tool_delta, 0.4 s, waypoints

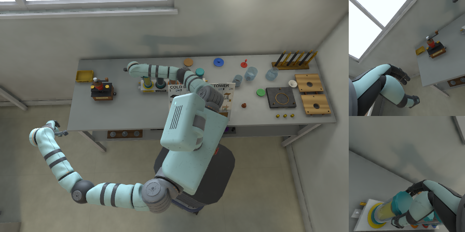R -202 1240 845, 0 100 0, 46 0 89, 62, tips 13 4 105, 18 79 106, 3 78 106. L -594 1059 380, 0 100 0, 47 0 -88, 40, tips 13 -13 105, 18 -66 105, 4 -65 105. Base. Camera 1419, -1 92 40, 100 1 0

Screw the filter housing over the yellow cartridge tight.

R500500501502500450505t500496500i499500500m500502500 L499500500500500500501t500500500i500500501m500500500 B500500500
